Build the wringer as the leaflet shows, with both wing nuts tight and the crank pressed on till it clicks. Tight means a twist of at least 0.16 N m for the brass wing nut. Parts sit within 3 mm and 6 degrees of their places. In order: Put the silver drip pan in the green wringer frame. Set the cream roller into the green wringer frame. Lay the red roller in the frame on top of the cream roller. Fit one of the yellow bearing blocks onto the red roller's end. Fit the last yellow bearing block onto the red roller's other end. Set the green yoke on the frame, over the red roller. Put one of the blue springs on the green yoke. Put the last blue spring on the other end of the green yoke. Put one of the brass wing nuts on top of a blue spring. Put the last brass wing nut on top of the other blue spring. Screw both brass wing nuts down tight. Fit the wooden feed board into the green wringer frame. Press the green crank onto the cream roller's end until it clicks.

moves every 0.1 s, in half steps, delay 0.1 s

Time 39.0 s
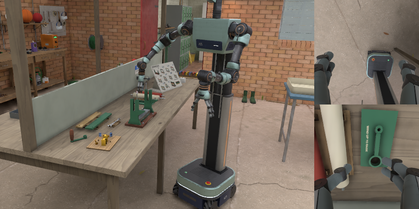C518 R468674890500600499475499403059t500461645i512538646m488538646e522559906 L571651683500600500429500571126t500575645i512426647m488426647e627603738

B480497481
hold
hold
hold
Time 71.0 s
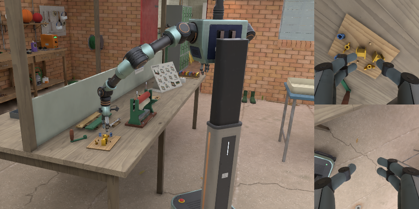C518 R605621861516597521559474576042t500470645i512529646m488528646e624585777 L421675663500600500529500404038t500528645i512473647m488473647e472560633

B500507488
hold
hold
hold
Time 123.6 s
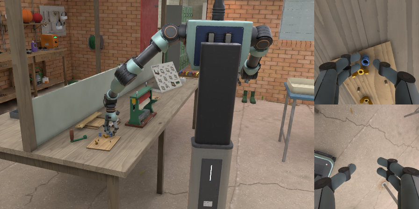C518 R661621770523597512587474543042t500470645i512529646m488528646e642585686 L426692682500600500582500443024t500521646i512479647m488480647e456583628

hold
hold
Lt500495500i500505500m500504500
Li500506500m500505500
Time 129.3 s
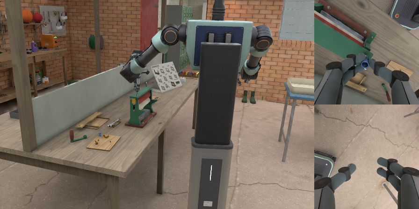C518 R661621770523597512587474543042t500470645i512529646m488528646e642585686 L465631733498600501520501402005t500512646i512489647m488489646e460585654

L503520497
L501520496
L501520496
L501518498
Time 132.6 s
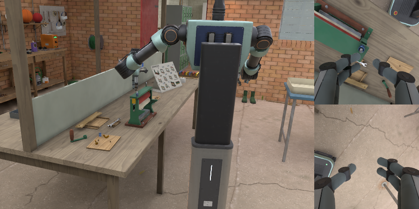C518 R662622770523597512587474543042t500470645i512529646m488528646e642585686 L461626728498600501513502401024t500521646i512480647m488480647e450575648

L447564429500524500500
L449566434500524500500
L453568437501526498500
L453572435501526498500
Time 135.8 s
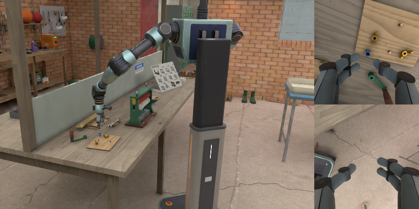C518 R590622849517597519564474573042t500470645i512529646m488528646e604586763 L408679683500600500497500400025t500521646i512480647m488480647e448571632

hold
hold
hold
hold
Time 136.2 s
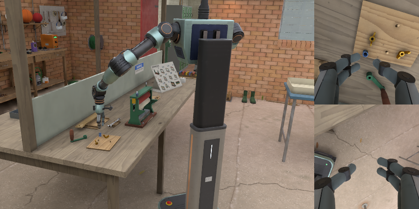C518 R590621848517597520563474573042t500470645i512529646m488528646e604586764 L409678681500600501498501400025t500521646i512480647m488480647e449571632

L497526503498506499500
L496552501498510499500
L498550499
L501540498499504502500
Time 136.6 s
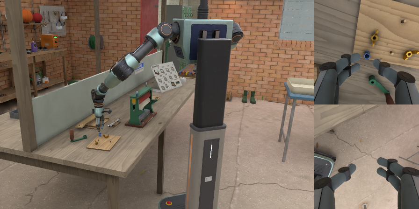C518 R589622850517597520563474573042t500470645i512529646m488528646e604585765 L407686682501600500493500400025t500521646i512480647m488480647e452578636

L501532496
L503526499
L502516501
L502508501
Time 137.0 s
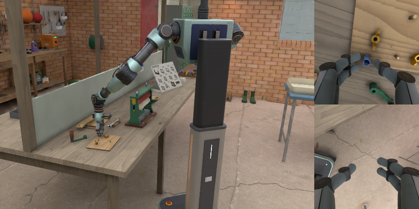C518 R589621849517597520563474573042t500470645i512529646m488528646e604585765 L407693682500600499492499400025t500521646i512480647m488480647e456585642

L503502499
hold
Lt500495500i500505500m500505500
Li500506500m500506500
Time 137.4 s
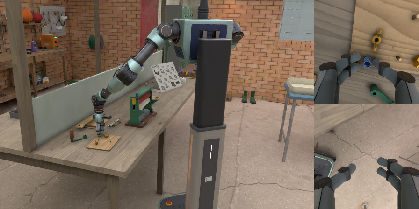C518 R589621849517597520563474573042t500470645i512529646m488528646e604585765 L407694682500600499492499400024t500521646i512480647m488480647e456586643

Lt500495500i500506500m500506500
Lt500495500i500506500m500506500
Lt500495500i500506500m500506500
Lt500495500i500506500m500506500
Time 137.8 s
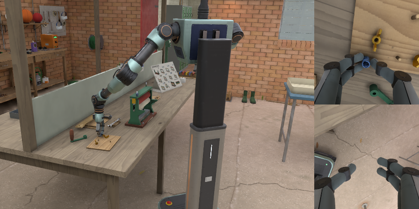C518 R589621849517597520563474573042t500470645i512529646m488528646e604585765 L407694682500600499492499400011t500515646i512487647m488487647e456586643

Lt500499500i500506500m500503500
Lt500497498i500503498m500503498
Lt500493496i500504497m500505497
Lt500489495i500505497m500506497
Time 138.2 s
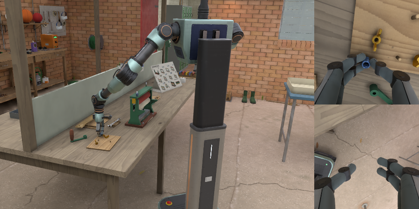C518 R589621849517597520563474573042t500470645i512529646m488528646e604585765 L407694682500600499492499400007t500514646i512490648m488489647e456586643

Lt500490496
Li500506498
Lt500492497m500507497
Li500507497
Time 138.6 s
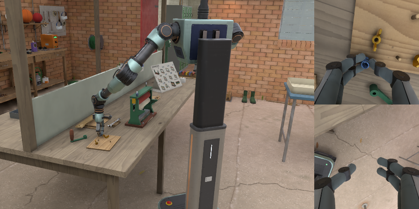C518 R589621849517597520563474573042t500470645i512529646m488528646e604585765 L407694682500600499492499400005t500512645i512489647m488489647e456586643

hold
hold
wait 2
L501498496
hold
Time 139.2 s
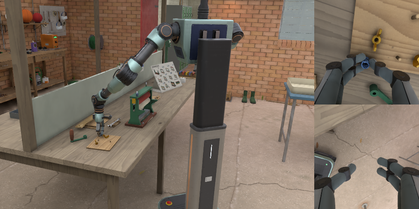C518 R589621849517597520563474573042t500470645i512529646m488528646e604585765 L407694682500600499492499400005t500512645i512490646m488489646e456586643

hold
L503496499
hold
L503490499
L501480498
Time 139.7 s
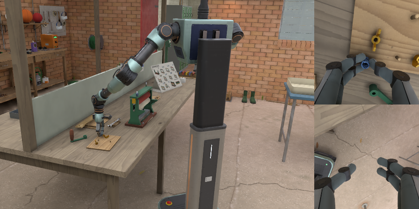C518 R589621849517597520563474573042t500470645i512529646m488528646e604585765 L407694682500600499492499400005t500512645i512490646m488489646e456586643

L502462501
L505442504
L515432519
L527432542503504499500
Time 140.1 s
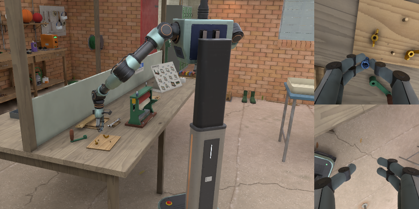C518 R589621849517597520563474573042t500470645i512529646m488528646e604585765 L408685683500600499492499400005t500512645i512490646m488489646e453580637

L537434562
L544440574500504500500
L546444579500506500500
L548444582500506500500
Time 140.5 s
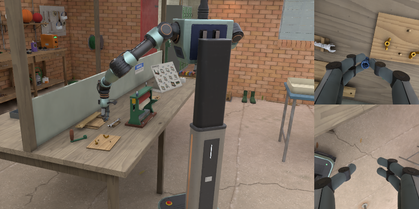C518 R589621849517597520563474573042t500470645i512529646m488528646e604585765 L416671697500600500489500401005t500512645i512490646m488490646e449574635

L548446582500506500500
L550450583500506500500
L549452584
L550454587501504498500
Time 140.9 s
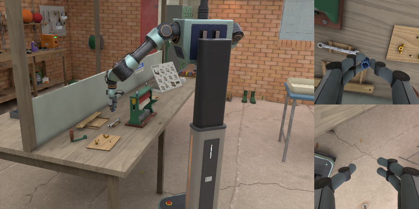C518 R589621849517597520563474573042t500470645i512529646m488528646e604585765 L424662713500600500485500401005t500512645i512490646m488490646e451580641

L549456584500504500500
L551456585500504500500
L551456585500504500500
L549456584500506500500
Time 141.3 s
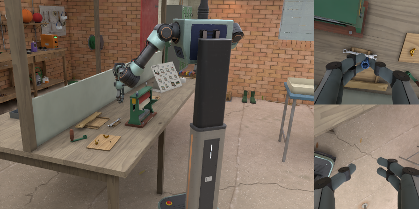C518 R589621849517597520563474573042t500470645i512529646m488528646e604585765 L436651735500600500482500402005t500512645i512490646m488490646e459593656

R503498497 L550456587
L552458588502504501500
L551460585502504501500
L553460586502506501500
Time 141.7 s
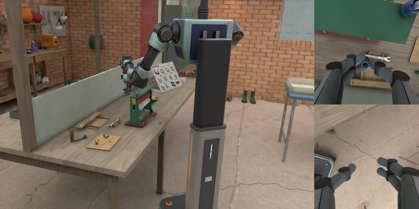C518 R589621849517597520563474573042t500470645i512529646m488528646e604585764 L447642754500600500478500402005t500512645i512490646m488490646e471600677

L553462586502506501500
L554464584502504501500
L557464587502504501500
L557466587501506503500
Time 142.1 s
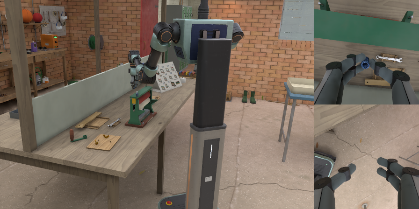C518 R590621849517597520563474573042t500470645i512529646m488528646e604586764 L457635771500600501475501403005t500512645i512490646m488490646e483600698

L555466586
L554468584500504500500
L554468584499506497500
L554468584498506499500
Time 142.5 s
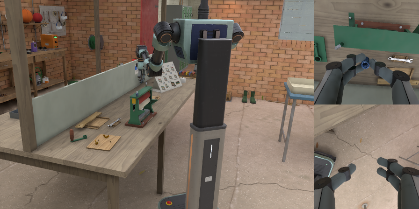C518 R590622850517597520563474573042t500470645i512529646m488528646e604586764 L470627793499600500471500404005t500512645i512490646m488490646e494592717

L544478568500504500500
L527502540
L511514512
L503508499
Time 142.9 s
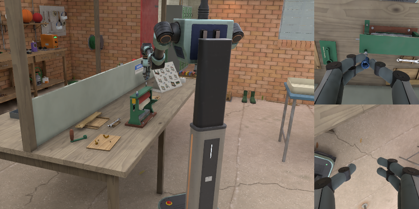C518 R590622850517597520563474573042t500470645i512529646m488528646e604586764 L478625806500600499469499405005t500512645i512490646m488490646e498581729

hold
hold
L499498497
hold
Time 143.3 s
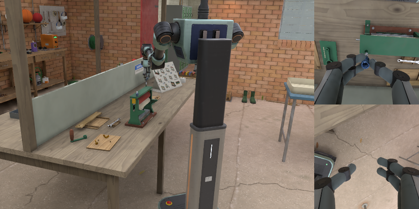C518 R590621849517597520563474573042t500470645i512529646m488528646e604586764 L478626806500600500469500405005t500512645i512490646m488490646e499581729

L502498494
L502504492502502501500
L500514492
L500520494
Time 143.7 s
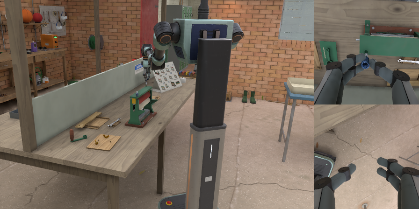C518 R590622850517597520563474573042t500470645i512529646m488528646e604586764 L479627805500600501468501405005t500512645i512490646m488490646e499582729

L499524496
L501526498
L501526496
L501524496
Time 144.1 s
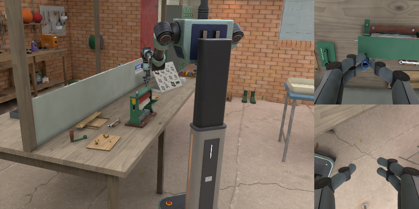C518 R590622849517597520563474573042t500470645i512529646m488528646e604586764 L479632805500600501468500405005t500512645i512490646m488490646e499583728

L499524496
L499518497
L501512498
L501506498
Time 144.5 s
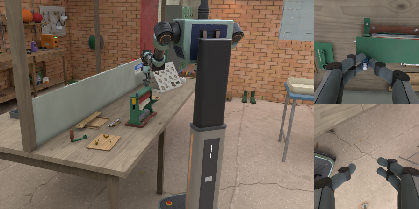C518 R590621849517597520563474573042t500470645i512529646m488528646e604586764 L479638805500600501468500405005t500512645i512490646m488490646e499584727

hold
hold
hold
hold
L499498496
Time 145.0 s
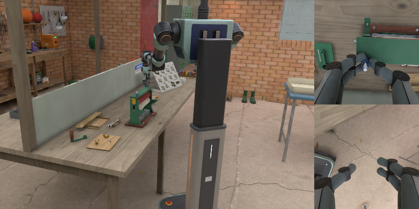C518 R590622849517597520563474573042t500470645i512529646m488528646e604586764 L479639805500600501468501405005t500512645i512490646m488490646e499584727

hold
L499498496
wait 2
Lt500494498i500505499m500505499
Lt500498499i500502499m500502499
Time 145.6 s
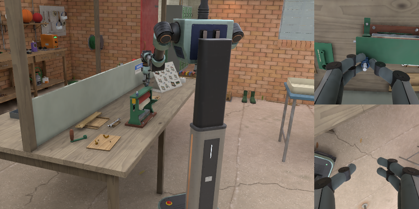C518 R590622849517597520563474573042t500470645i512529646m488528646e604586764 L478639805500600501468501405005t500512645i512490646m488490646e499584727

Lt500501500i500499500m500499500
Lt500502500i500498500m500498500
Lt500503500i500497500m500497500
Lt500504500i500496500m500496500
Lt500505500i500493500m500494500
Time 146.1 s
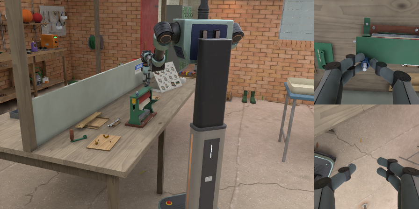C518 R590621849517597520563474573042t500470645i512529646m488528646e604586764 L478639805500600501468501405009t500514645i512488647m488488647e499584727

hold
Li500496500
Lt500501500
hold
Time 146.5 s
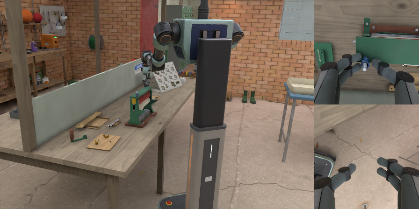C518 R590621849517597520563474573042t500470645i512529646m488528646e604586764 L478639805500600501468500405021t500520645i512481647m488482647e499584727

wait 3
L501496496
L501488496
L501478496
L499458497
L499442497
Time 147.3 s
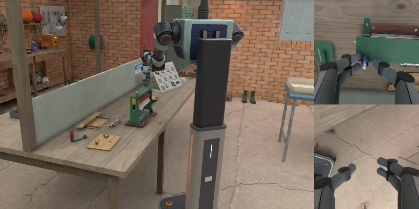C518 R590622849517597520563474573042t500470645i512529646m488528646e604586764 L478637805500600501468501405021t500520645i512481647m488481647e499584727

L501448496
L501464496
L499482497
L499494497
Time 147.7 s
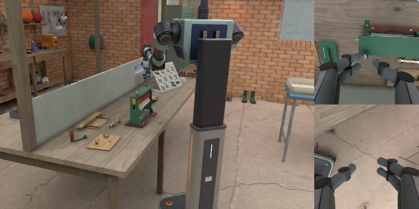C518 R590621849517597520563474573042t500470645i512529646m488528646e604586764 L479627805500600501468501405021t500520645i512481647m488481647e499583728

hold
hold
Lt500503501i500497501m500497501
Lt500516505i500484504m500484504
Lt500534505i500465504m500464504
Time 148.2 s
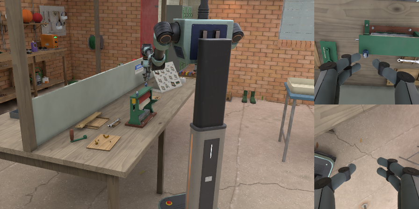C518 R590621850517597520563474573042t500470645i512529646m488528646e604586764 L478626805500600501468501405025t500521646i512479647m488480647e499583728

Lt500547500i500454500m500453500
Li500461496m500460496
Lt500524495i500476495
hold
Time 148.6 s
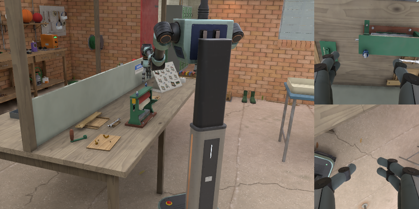C518 R590622849517597520563474573042t500470645i512529646m488528646e604586764 L478626805500600501468501405118t500568648i512432649m488432649e499583728

Lt500505498
hold
L498498493500498500500t500493499i500508499m500508499
L490500484500494500500t500489500i500512500m500512500
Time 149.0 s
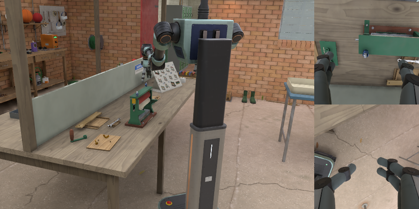C518 R590622849517597520563474573042t500470645i512529646m488528646e604586764 L478626805500600501468500405126t500574646i512426647m488427647e499583728

L479504468500488500500t500489499i500511499
L465508449500482500500t500491499i500511499m500510499
L454512431500476500500t500493500i500511500m500510500
L443514420500470500500t500494500i500513500m500511500
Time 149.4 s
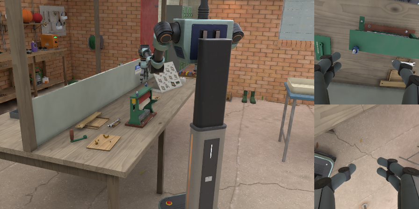C518 R590622850517597520563474573042t500470645i512529646m488528646e604586764 L473628797499600501479500402101t500560646i512442646m488442647e497587724

L439514414500468500500t500495500i500513499m500512500
L436516411500468500500t500494500i500512495m500511498
L439518414500468500500t500493500i500513489m500511493
L440520410500464500500t500491500i500513486m500512487
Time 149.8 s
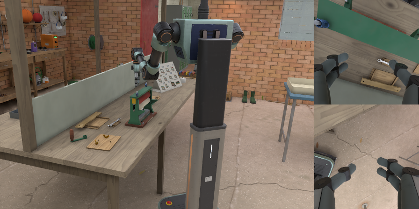C518 R590621849517597520563474573042t500470645i512529646m488528646e604586764 L459631779499600501502501400079t500554646i512458643m488456646e488596709

L444520409500464500500t500491497i500511489m500512486
L449524409500464500500t500490493i500510494m500511490
L453528410499462497500t500491490i500510498m500510496
L457530409501460498500t500487487i500505500m500509499
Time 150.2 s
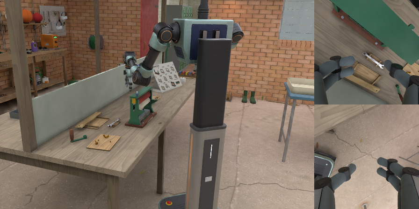C518 R589621849517597520563474573042t500470645i512529646m488528646e604586764 L447637759499600501530501405052t500541641i512473631m488471631e475600688

L458532407500458500500t500489490i500505500m500505500
L458532405500458500500t500491494m500504500
L460532406500458500500t500494498
L460532406500458500500t500495500
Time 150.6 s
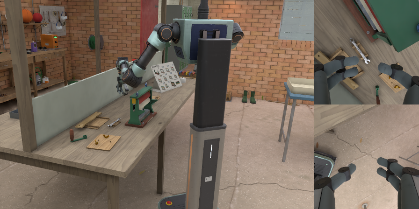C518 R589621849517597520563474573042t500470645i512529646m488528646e604585764 L438644739499600501558501418033t500528630i512479631m488478631e462596665

L460534406500456500500t500495500
L460532406500458500500t500495499i500502499m500502499
L460532406500458500500t500498500i500499500m500501500
L462534406500456500500t500499499i500501499m500501499
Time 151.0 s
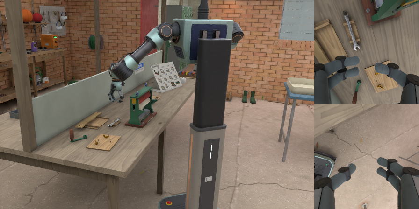C518 R589621849517597520563474573042t500470645i512529646m488528646e604585765 L429652718499600500581501441026t500522629i512480630m488479630e450581644

L465536405501454498500t500500501i500499500m500499500
L468538406503454499500
L469540404502452501500
L472540408500452500500
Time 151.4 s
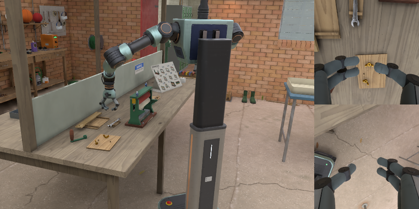C518 R589621849517597520563474573042t500470645i512529646m488528646e604585765 L422660700500600500595500468026t500522630i512479630m488479630e441561634

L474540408500450500500
L476542409500450500500
L477542407500450500500t500500499
L477542407500452500500
